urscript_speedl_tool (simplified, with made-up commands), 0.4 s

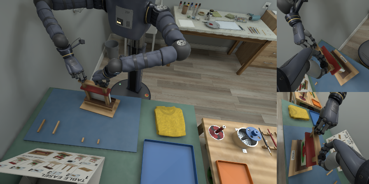R -301 626 567, -1 100 0, 63 1 -78, 20, tips 14 29 124, 24 63 125, 6 66 125, -10 42 56, -22 42 51. L -166 626 527, 0 100 0, 91 0 -42, 21, tips 15 -29 124, 24 -64 125, 7 -66 125, -10 -42 56, -22 -42 51. Base. Camera 922, 5 80 60, 100 -6 0

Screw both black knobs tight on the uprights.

right: speedl(in_tool([0.002, 0.003, 0.001, 0.01, 0.00, 1.26]), a=5)
right: rq_move(242)
right: set_thumb([0.003, 0.010, -0.005])
right: set_index([-0.003, -0.005, 0.000])
right: set_middle([0.001, -0.008, -0.005])
right: set_ring([0.000, 0.000, 0.000])
right: set_little([0.000, 0.000, 0.000])
left: speedl(in_tool([0.000, 0.000, 0.000, 0.00, -0.01, 1.25]), a=5)
left: rq_move(239)
left: set_thumb([0.002, -0.011, -0.005])
left: set_index([0.000, 0.007, -0.001])
left: set_middle([-0.003, 0.007, -0.002])
left: set_ring([0.001, -0.005, -0.003])
left: set_little([0.000, 0.000, 0.000])
set_base([0.000, 0.000, 0.000])
